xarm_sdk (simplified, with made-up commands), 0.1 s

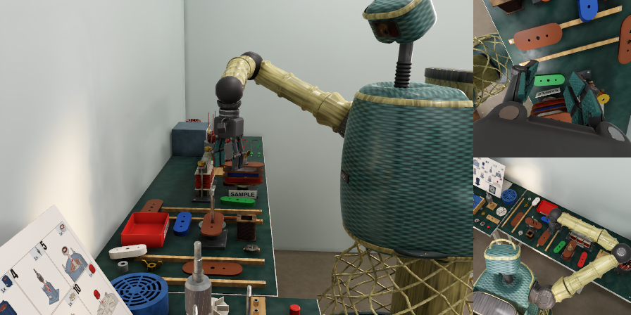R 558 -88 168, 1 1 -100, 77 -64 0, 60. Base. Camera 676 1158 534, -11 -96 -27, -99 11 2
arm.set_servo_cartesian([557.7, -87.7, 168.2, 179.9, -0.6, 50.1])
arm.set_gripper_position(452)
base.move(0.0, 0.0, 0.0)

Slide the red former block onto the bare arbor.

arm.set_servo_cartesian([544.6, -138.3, 185.0, 179.9, 0.1, 44.1])
base.move(0.1, 0.0, 0.0)
